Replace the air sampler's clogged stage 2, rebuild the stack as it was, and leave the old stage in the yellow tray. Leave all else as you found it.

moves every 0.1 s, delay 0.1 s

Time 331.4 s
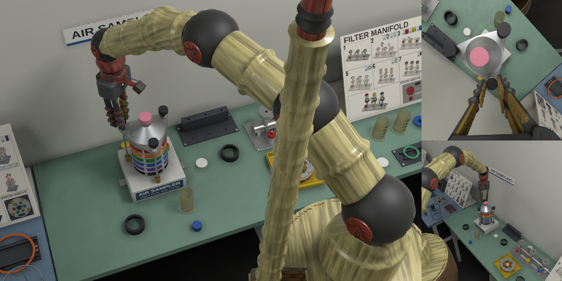C552 R437811516500600500448500415026e503683455

R501498499500558501500
R501498499500558501500
R501498499500558501500
R501498499500558501500
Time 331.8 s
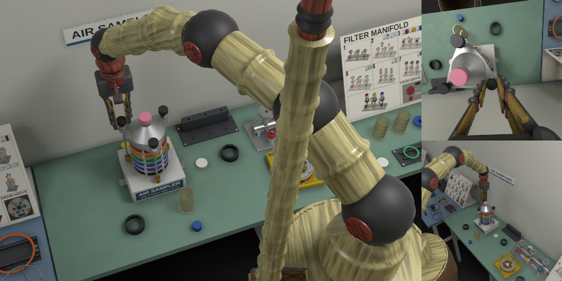C552 R437811516501600500402501482026e503683455

R501498499500558501500
R501498500500558501500
R501498500500558501500
R501498500500558501500
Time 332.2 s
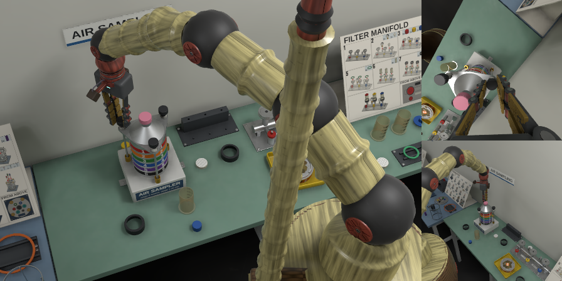C552 R437811516501600500420501560026e503683455

R501498499501558501500
R501498499501558501500
R502498499500558501500
R502498499500558500500
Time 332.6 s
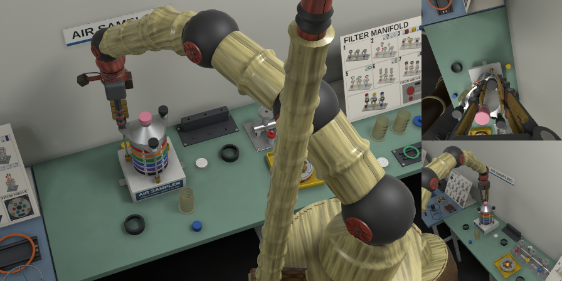C552 R437811516500600500491500600026e503683455

R502498499500554500500
R502498499500535500500
hold
hold
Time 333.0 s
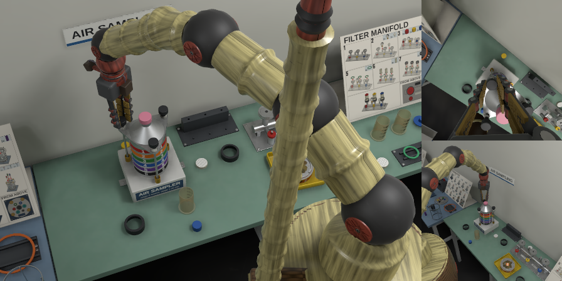C552 R437811516500600500551500586026e503683455

hold
R502498499500500500510
R502498499500500500508
hold
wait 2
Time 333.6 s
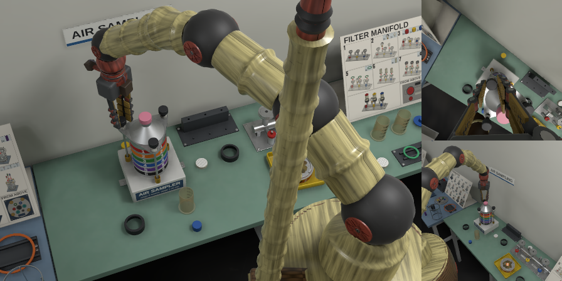C552 R437811516500600500551500586031e503683455

hold
hold
hold
hold
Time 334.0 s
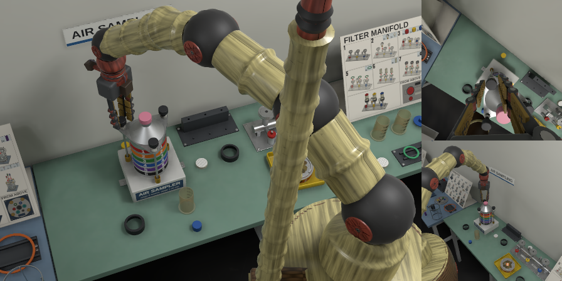C552 R437811516500600500551500586034e503683455

R501498499501477500500
R501498499501454500500
R501498498500443500500
R501497498500442500500
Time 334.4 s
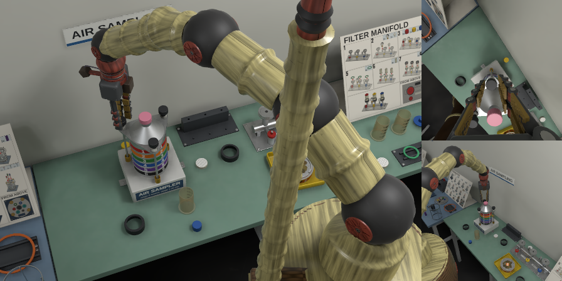C552 R437811516500600500512500599034e503683455

R502497499500442500500
R502497499501442500500
R501498499501442500500
R501498498500442500500
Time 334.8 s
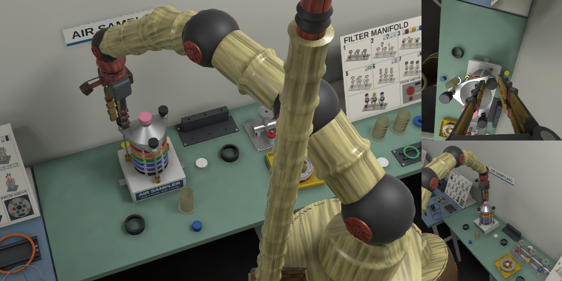C552 R437811516500600500434500575034e503683455

R501498499500442500500
R501497499500442500500
R502497499501442500500
R502498499501443500500
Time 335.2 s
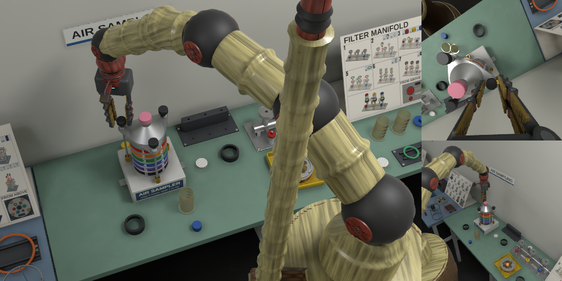C552 R437811516500600500400500502034e503683455

R502498498501443500500
R501498498500442499500
R501497499500442499500
R501498499500442500500
